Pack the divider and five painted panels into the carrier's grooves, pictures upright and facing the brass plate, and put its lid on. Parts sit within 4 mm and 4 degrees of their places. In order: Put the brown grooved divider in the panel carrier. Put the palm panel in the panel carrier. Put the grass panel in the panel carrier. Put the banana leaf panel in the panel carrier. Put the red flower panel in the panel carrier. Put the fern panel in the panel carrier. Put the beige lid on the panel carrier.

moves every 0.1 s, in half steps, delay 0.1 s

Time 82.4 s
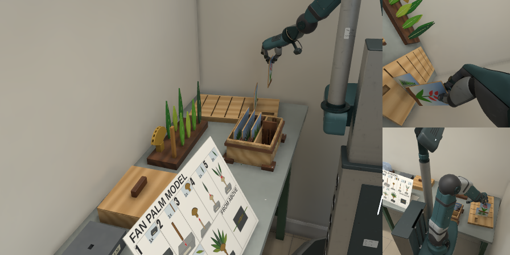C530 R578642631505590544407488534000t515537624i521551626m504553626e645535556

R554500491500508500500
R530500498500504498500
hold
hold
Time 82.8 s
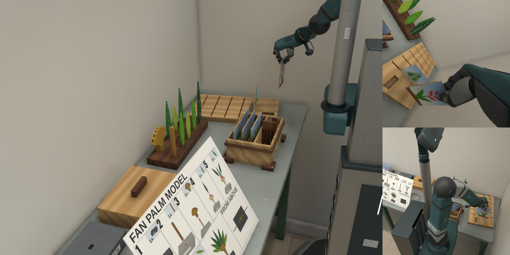C530 R587642629507589544409488539000t515537624i521551626m504553626e651533550

hold
hold
hold
R502500502
hold
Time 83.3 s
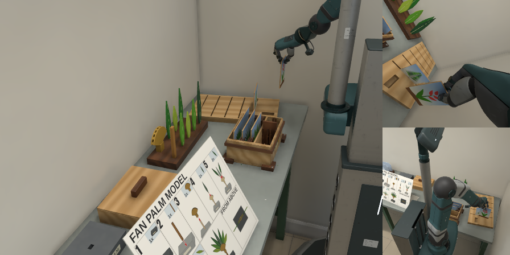C530 R588642629508589544409489539000t515537624i521551626m504553626e651533551

hold
hold
R500500500 B497500500
B488500500
B475500501
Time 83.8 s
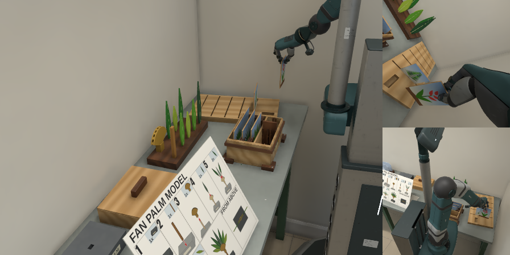C530 R588642629508590544409489539000t515537624i521551626m504553626e650533549

B462500503
B451500504
B444500505
B440500505
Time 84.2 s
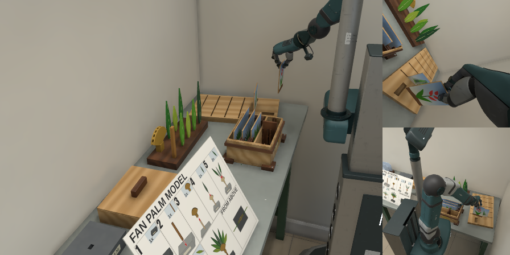C530 R583642614508589544408489539000t515537624i521551626m504553626e646533536

B438500505
B438500505
B443499505
B451499504
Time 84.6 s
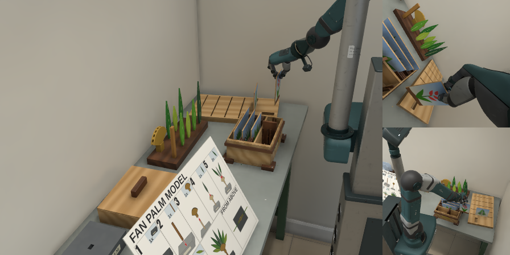C530 R573642584507589544408489537000t515537624i521551626m504553626e637533505

B462500501
B474500500
B487500501
hold
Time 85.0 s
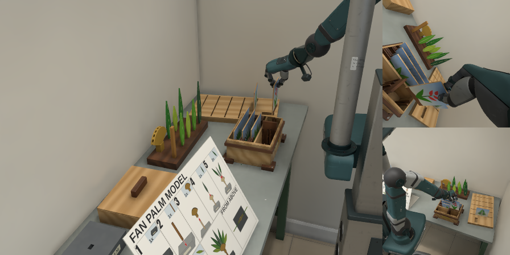C530 R569642570507589545408489537000t515537624i521551626m504553626e634533494

hold
hold
hold
hold
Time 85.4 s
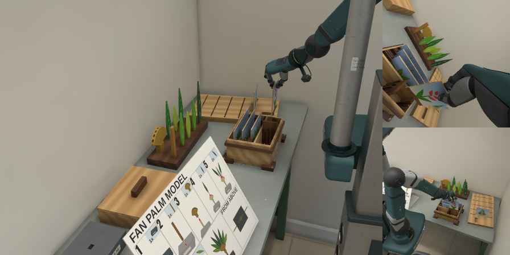C530 R568642570507589544408489536000t515537624i521551626m504553626e633533493

hold
hold
hold
R498514510498502498500
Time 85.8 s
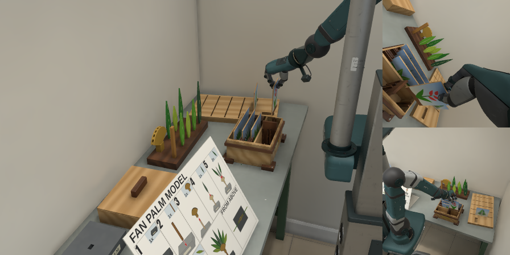C530 R568642570507589544408489536000t515537624i521551626m504553626e633533493

R494530518494502496500
R494540516
R498538506
R502522498500500500500
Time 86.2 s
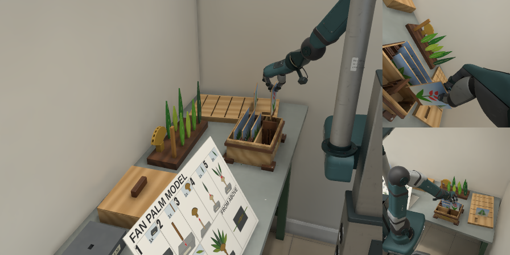C530 R567649572509590542408492538000t515537624i521551626m504553626e628535500

R502508498
hold
hold
hold
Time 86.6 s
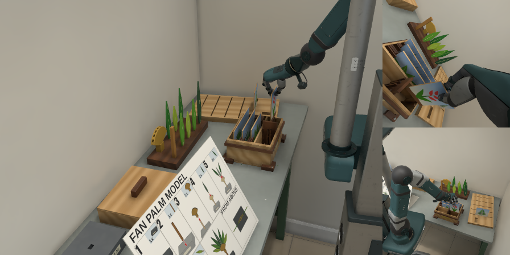C530 R568651572509590542408492538000t515537624i521551626m504553626e627535501

hold
hold
R500498500
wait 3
R500506494
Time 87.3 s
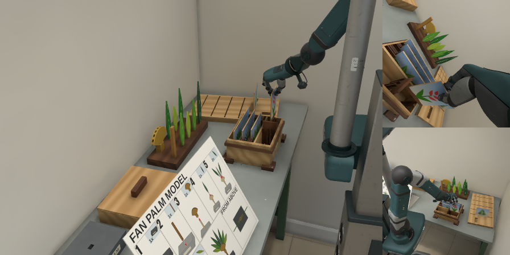C530 R568651572509590542408492538000t515537624i521551626m504553626e627535500

R498510488500498502500
R498512490
R500514498
R500514500
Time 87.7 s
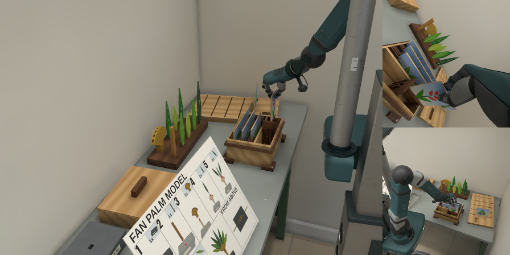C530 R567653570508590542408491537000t515537624i521551626m504553626e626536502

R500514500
R500512500
R502510502
hold
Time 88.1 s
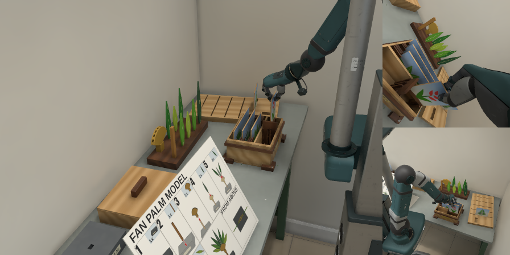C530 R567656571508590542408491537000t515537624i521551626m504553626e624537504

R500502500
hold
hold
R502516498502500502500
R504532498504500502500
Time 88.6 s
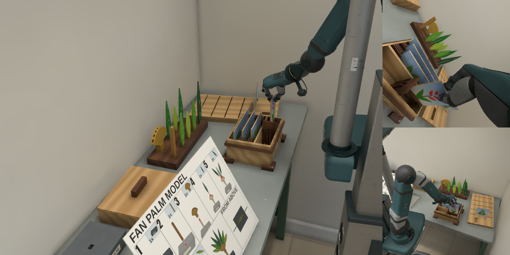C530 R567656571508590542408491537000t515537624i521551626m504553626e624537504

R502544500
R500552500
R500558500
R500556500
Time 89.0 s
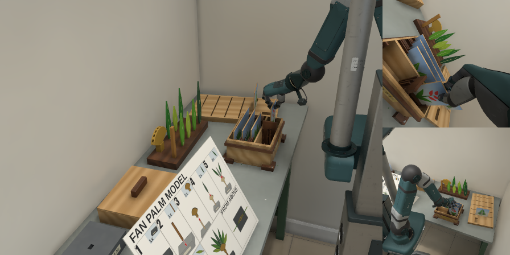C530 R568667570507590543408490537000t515537624i521551626m504553626e615542513

R500546500
R500536498t500506499m500497499
R500520498
hold
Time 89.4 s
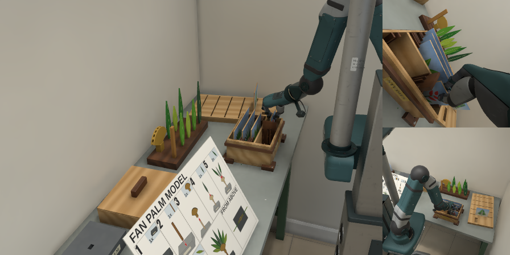C530 R568676570507590543408490537000t515536625i521551626m504552626e610547520

hold
Rt500505498i500497499m500498499
Rt500502500i500499500m500499500
Rt500499500i500501500m500501500
Rt500497500i500503500m500503500
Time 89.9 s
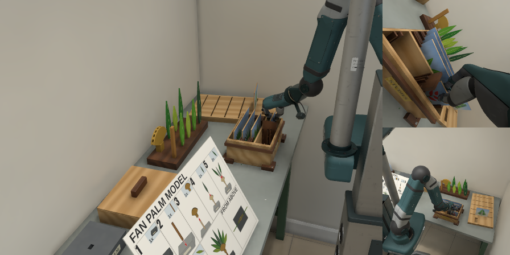C530 R567676570507590543408489537002t515536625i522552626m504553626e610547520

Rt500496500i500504500m500504500
Ri500505500m500504500
Ri500507500
Rt500501500i500506500
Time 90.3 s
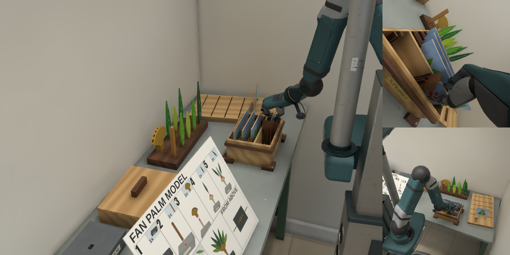C530 R567676570507590543408489537008t515532625i521553626m504557626e610547520

Rt500502500i501508501m500502500
Rt500503500i500503500m500501500
R500498500t500502499i500501499
R500486500t500502499
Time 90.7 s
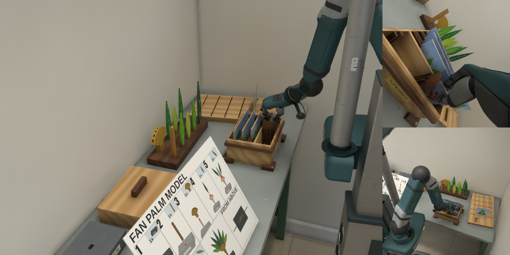C530 R567676570507590543408489537009t515534625i521558626m504558626e610547519

R502472500t500497499i500504499m500504499
R502462500t500494500i500507500m500506500
R500456500i500506500m500506500
R500460500
